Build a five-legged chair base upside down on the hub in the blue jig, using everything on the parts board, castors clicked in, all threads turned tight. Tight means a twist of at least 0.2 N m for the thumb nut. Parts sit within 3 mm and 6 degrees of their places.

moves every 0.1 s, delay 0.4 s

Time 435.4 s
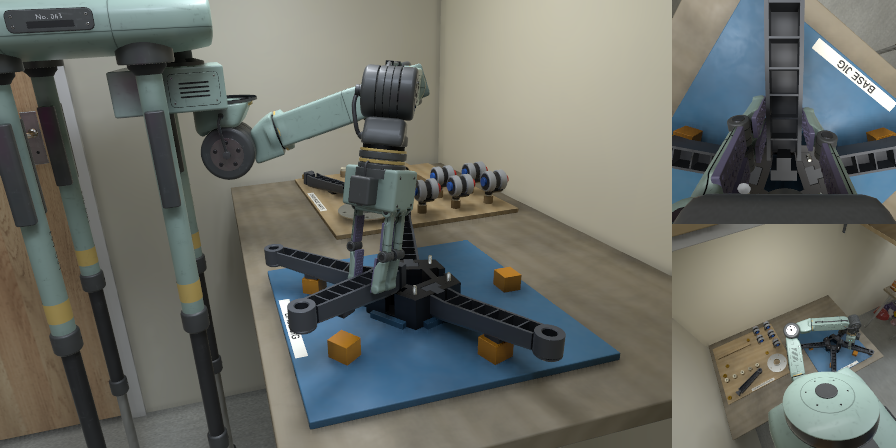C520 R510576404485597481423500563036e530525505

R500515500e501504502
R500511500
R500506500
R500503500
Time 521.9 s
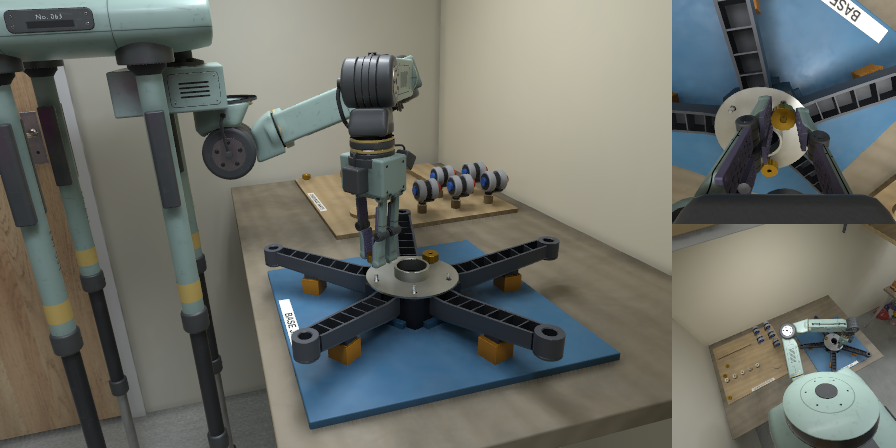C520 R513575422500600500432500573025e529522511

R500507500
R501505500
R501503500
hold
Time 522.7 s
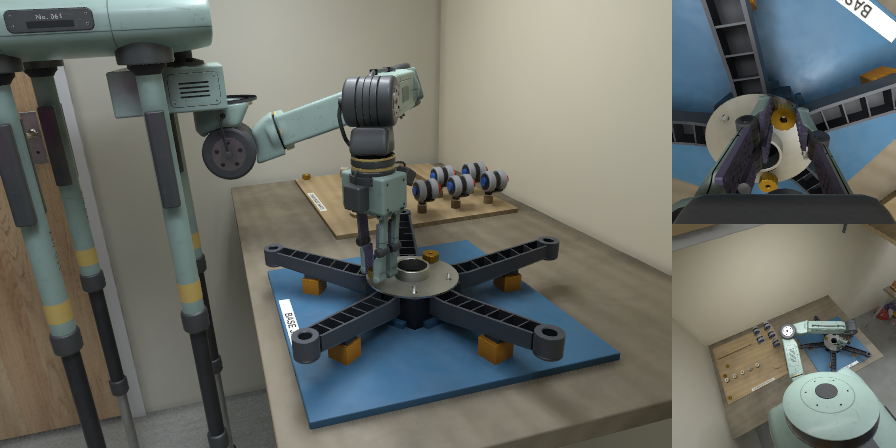C520 R513581422500600500432500573025e530525511

R501499500500523500500e501504500
R501499500500535500500
R501499500500543500500e503511499
R501499500500546500500
R501499500500546500500e503511499
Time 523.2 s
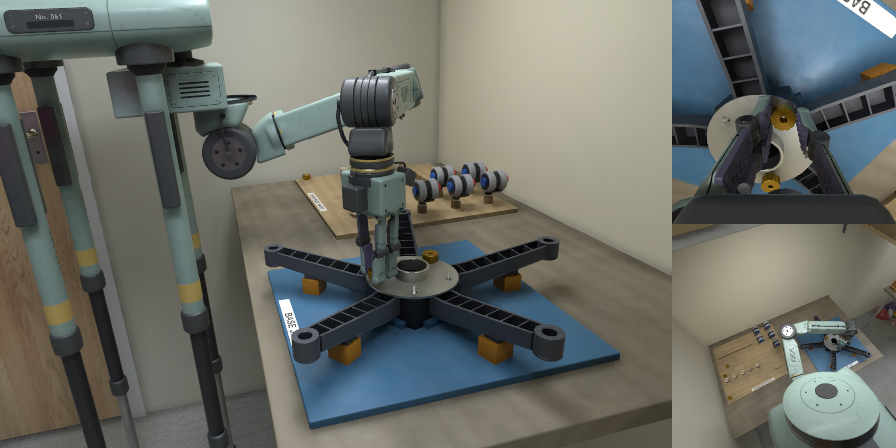C520 R513581422500600500437500578025e530526511

R501499500500546500500
R501499500500546500500e502510499
R501499500500546500500
R500499500500546500500e501508497
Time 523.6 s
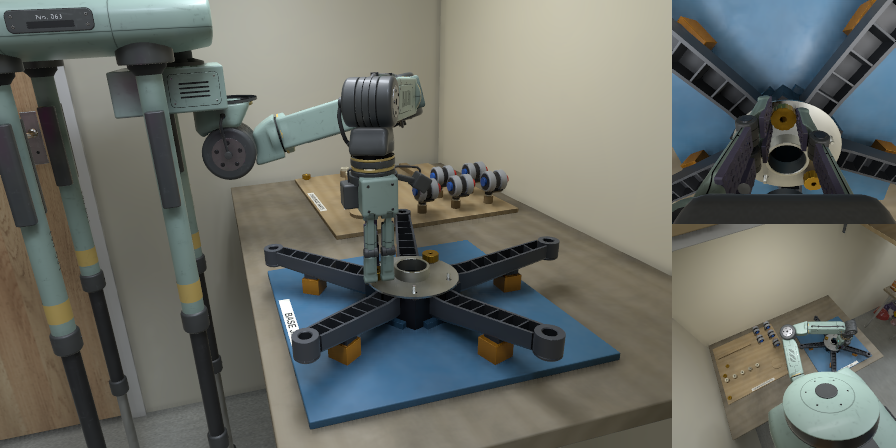C520 R513581422500600500492500600025e531531510

R500499500500547500500
R500499500500546500500e501508497
R500499500500546500500
R500499500500542500500
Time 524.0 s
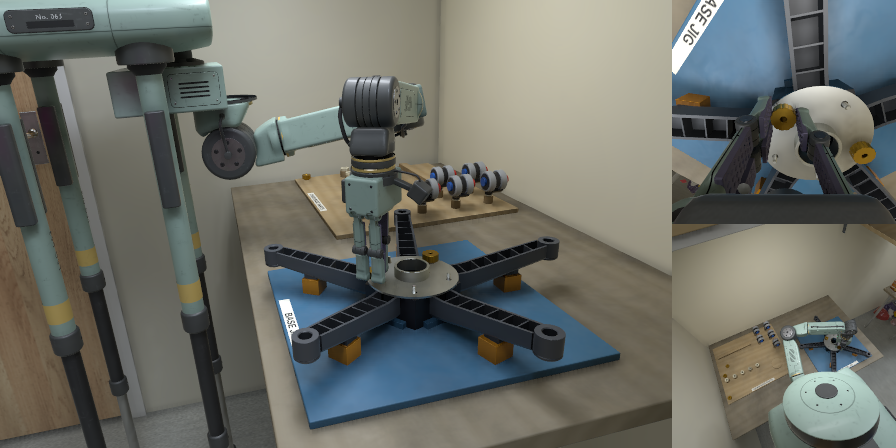C520 R513581422500600500558500581025e532536509

R500499500500526500500e501504500
R500499500500510500500
hold
hold
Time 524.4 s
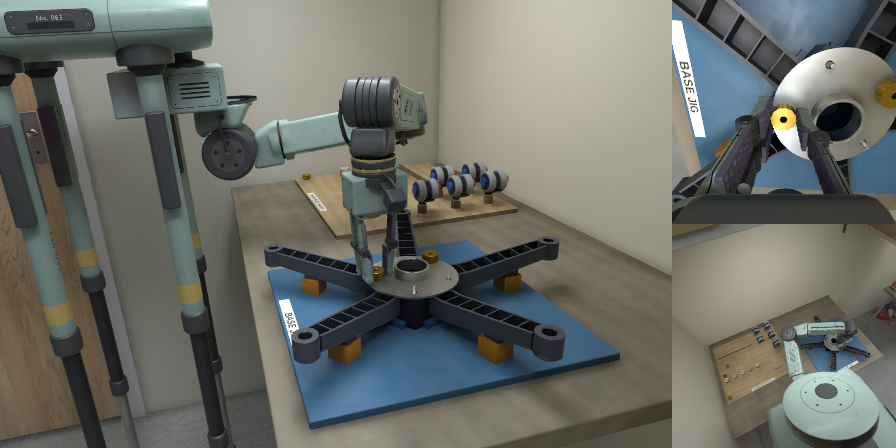C520 R514581422500600500597500524025e533540508

R500499501500488500510
R500499500500475500506e498484505
R500499500500464500500e496473507
R500500500500458500500e496477506
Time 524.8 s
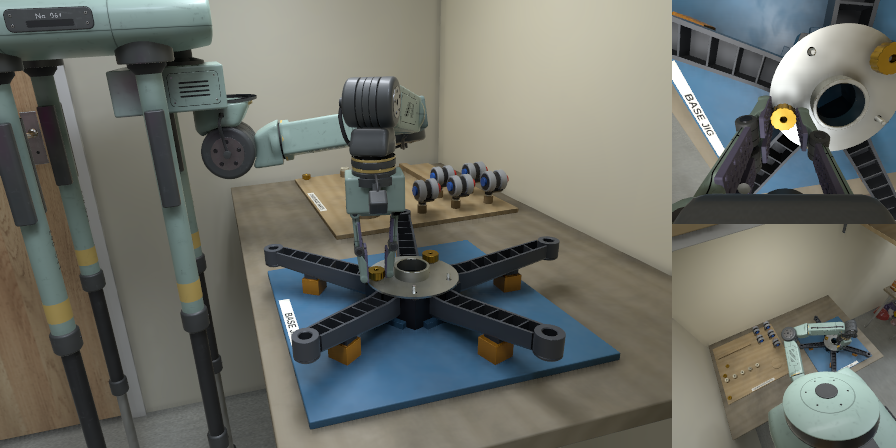C520 R514581422500600500600500500025e533541508

R500500500500455500500
R500500500500453500500e498489503
R500500500500454500500
R500500500500454500500e497487503
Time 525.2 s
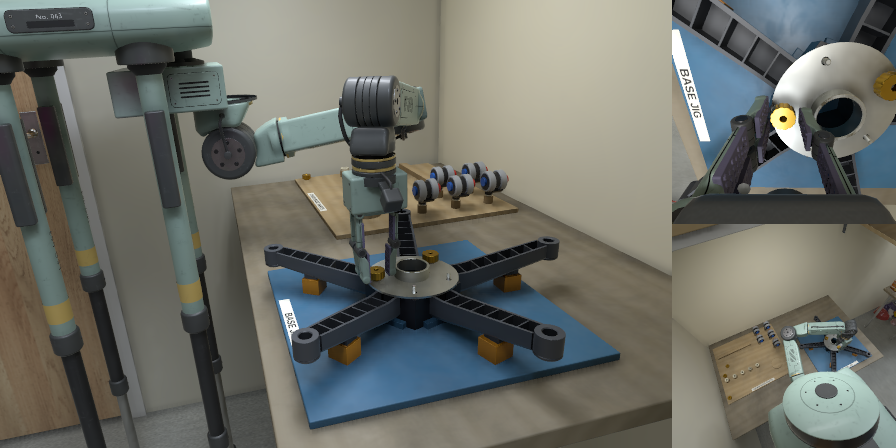C520 R514581422500600500594500533031e532535509

R500500500500455500500e498493502
R500499500500454500500
R500500500500454500500
R500500500500453500500e496486502
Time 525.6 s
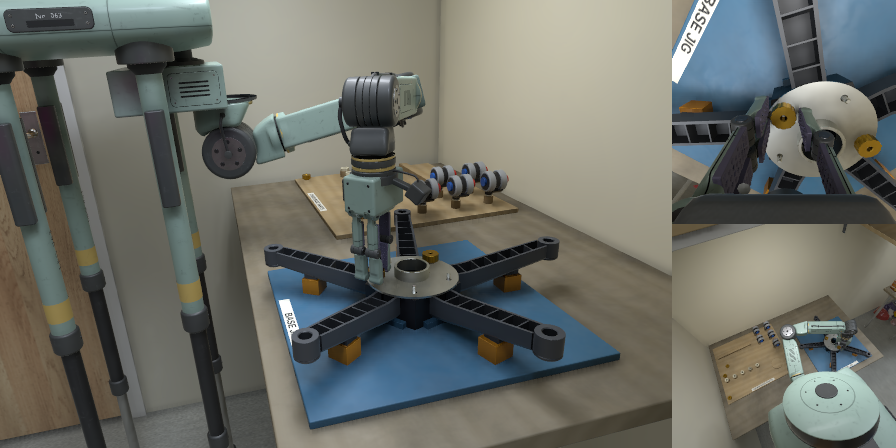C520 R514581422500600500551500586031e531529510

R500500500500454500500
R500500500500457500500
R500500500500474500500
R500500500500491500500
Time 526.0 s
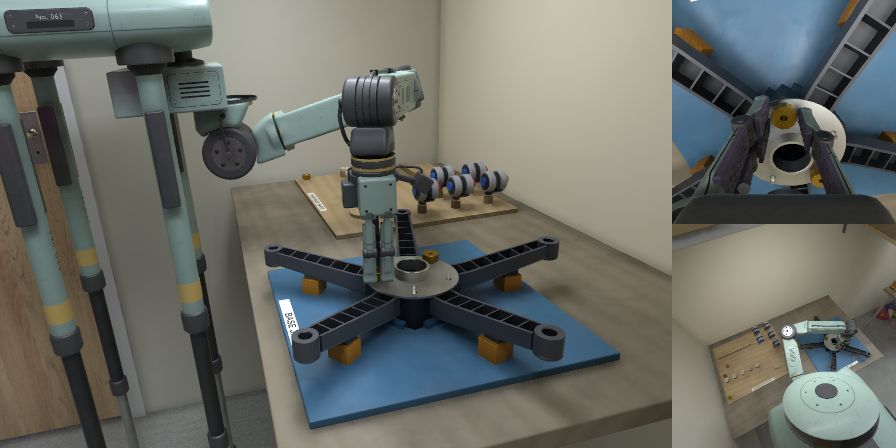C520 R514581422500600500484500599031e530526511

Re499496501
hold
hold
R500500500500505500490
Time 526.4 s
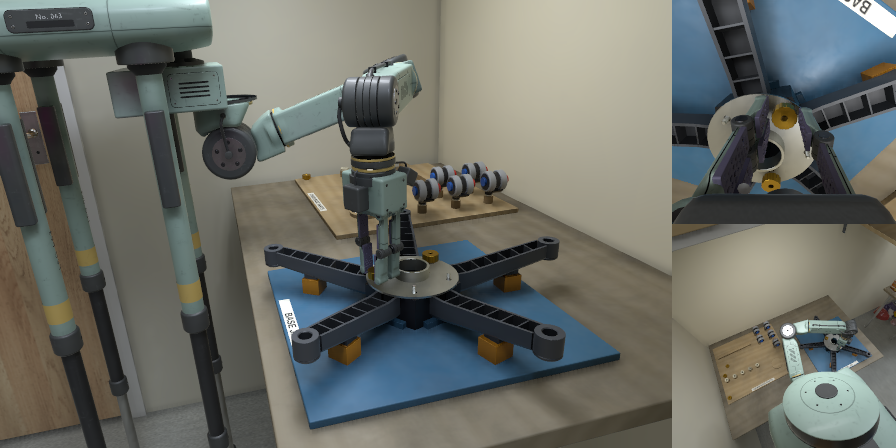C520 R514581422500600500432500574031e529521511

R500500500500511500500
R500500500500526500500
R500500499500541500500e504512499
R500500499500548500500
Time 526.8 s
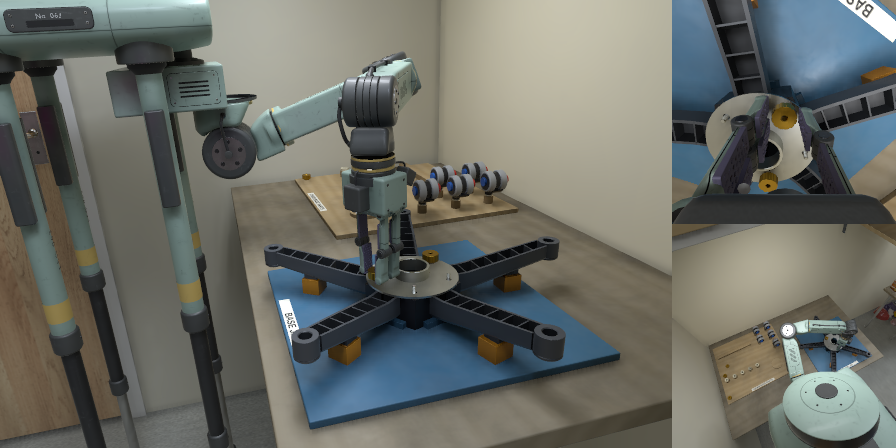C520 R514581422500600500431500573031e528520511

R500500500499550500500e504515500
R500500500499549500500
R500500500500548500500e503512498
R500500500500548500500
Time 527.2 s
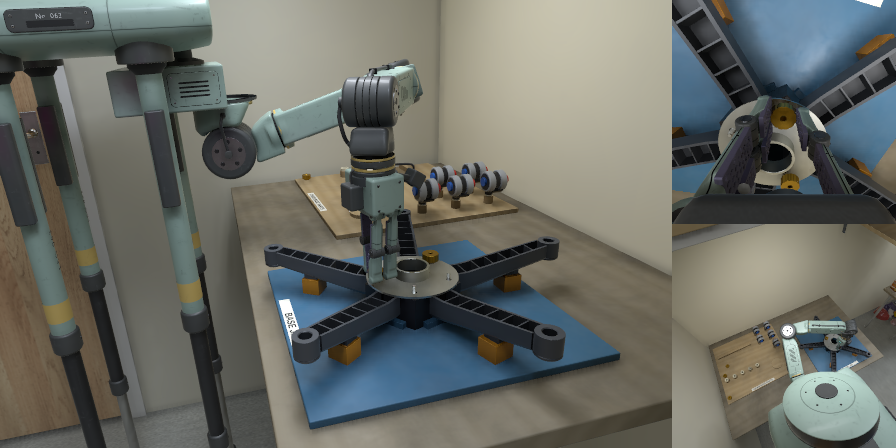C520 R513581422500600500463500593025e530524511

R500500500500550500500e502511497
R500500500500549500500
R500500500500548500500e502511498
R500500500500550500500
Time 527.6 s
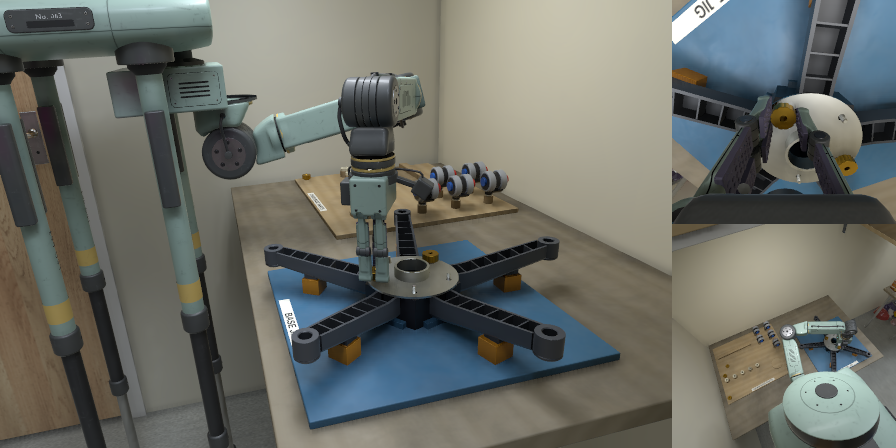C520 R514581422500600500536500593025e531530510

R500500500500545500500e501508496
R500500500500527500500
R500499501500510500500
hold
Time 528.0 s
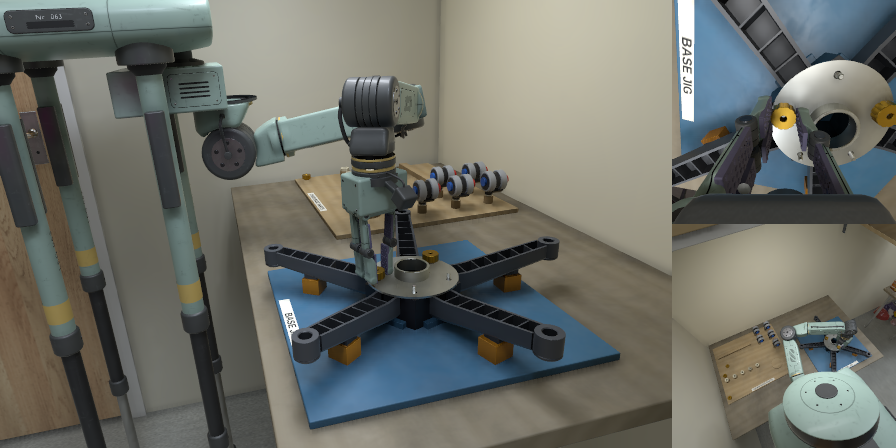C520 R514581422500600500590500543025e532536509

hold
R500499501500488500510
R500499501501476500506
R500500500501465500500e499492501
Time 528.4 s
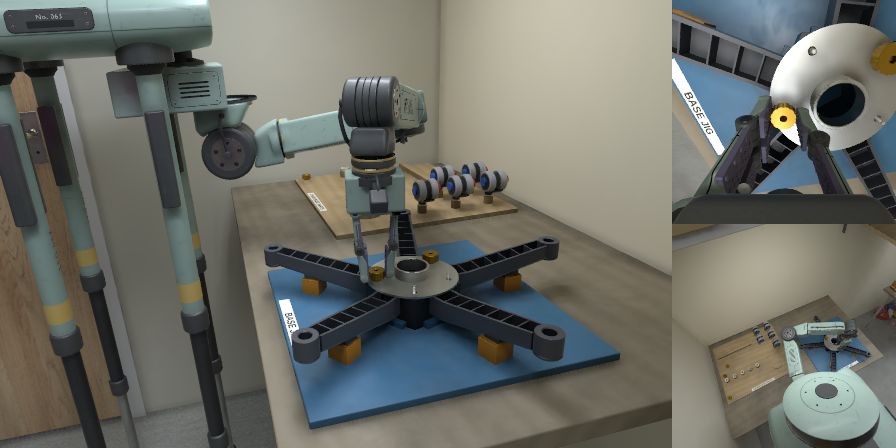C520 R514581422500600499600500501025e533538509

R500501499500457500500
R500500500500454500500e498488504
R500499500500454500500
R500500500500454500500e498489504
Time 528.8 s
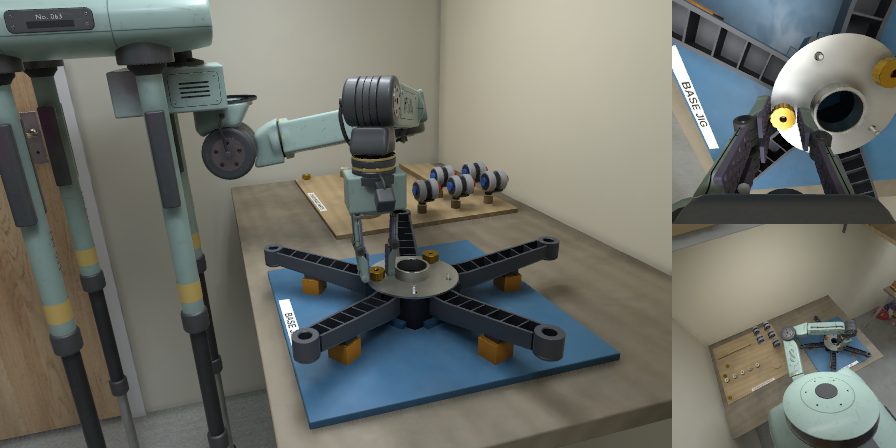C520 R514581422500600500598500518031e533537509

R500500500500454500500
R500500500500453500500e497487503
R500500500500455500500
R500500500500454500500e496485503
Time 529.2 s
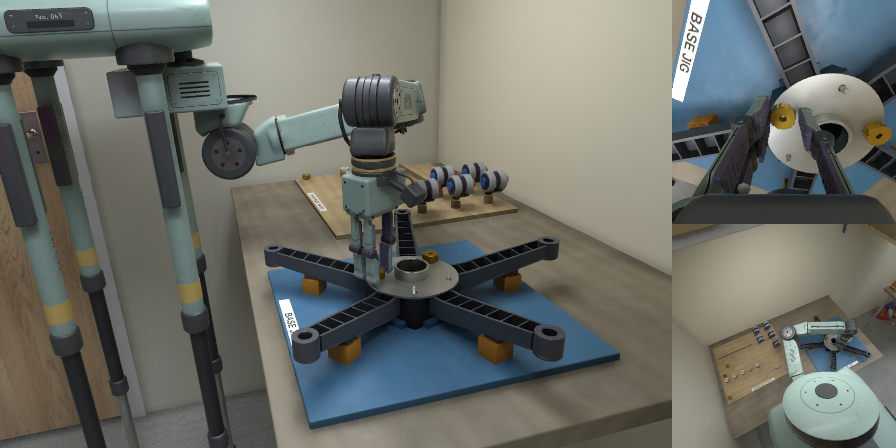C520 R514581422500600500566500575031e532533510

R500500500500454500500
R500500500500454500500
R500500500500457500500e496487502
R500499500500473500500
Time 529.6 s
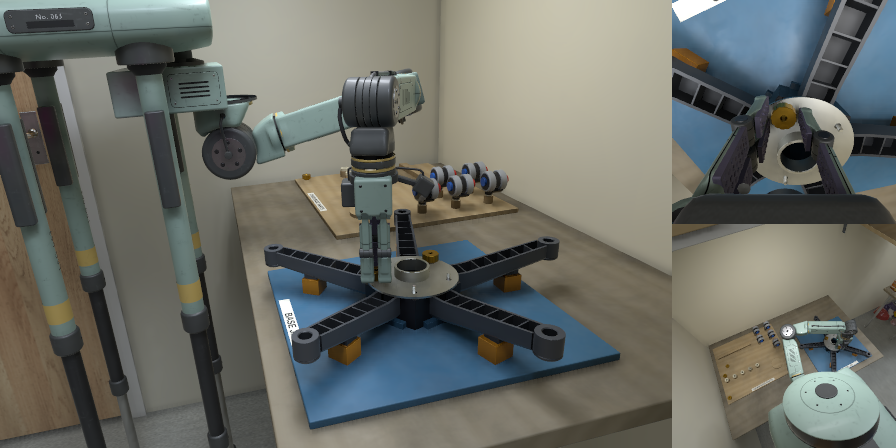C520 R514581422500600500501500600031e531528510

hold
hold
hold
R500500500500504500490
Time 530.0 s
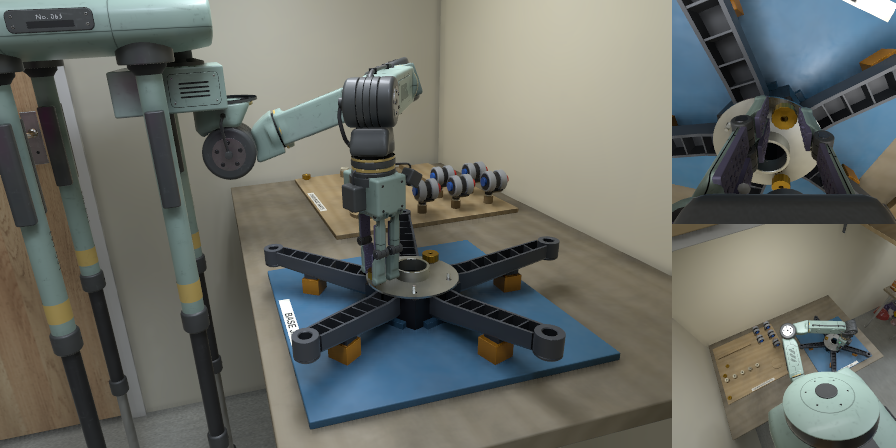C520 R514581422500600500438500578031e529522511

R500500500500511500500
R500500500500526500500e503508500
R500500500500541500500
R500500500500548500500e504514499
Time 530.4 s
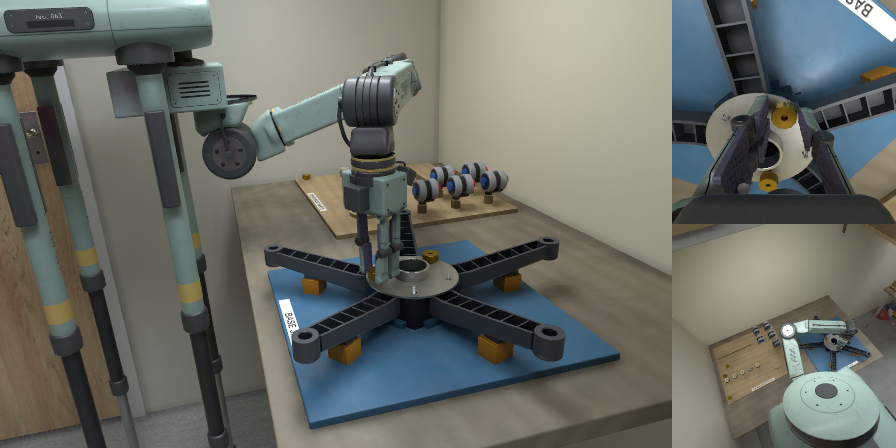C520 R514581422500600500432500573031e529521511

R500500500499549500495
R500500500499550500500e503513499
R500500500500549500500
R500500500500548500500e503512498
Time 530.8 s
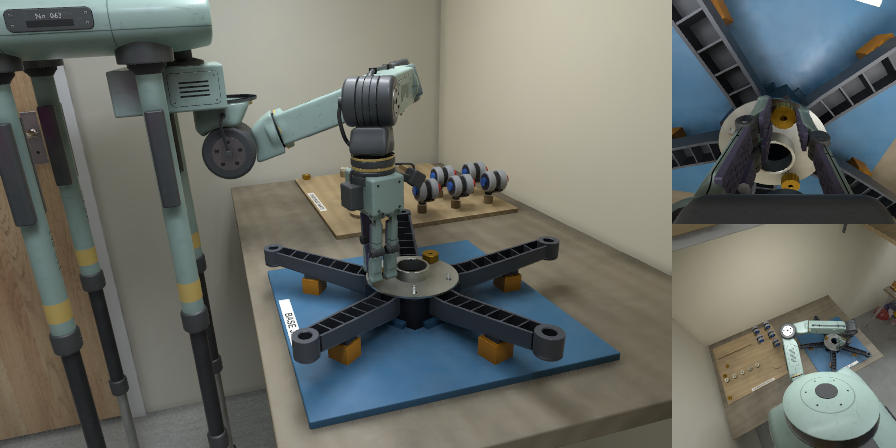C520 R513581422500600500464500593025e530525511

R500500500500550500500
R500500500500550500500e502510498
R500500500500549500500
R500500500500548500500e502511498
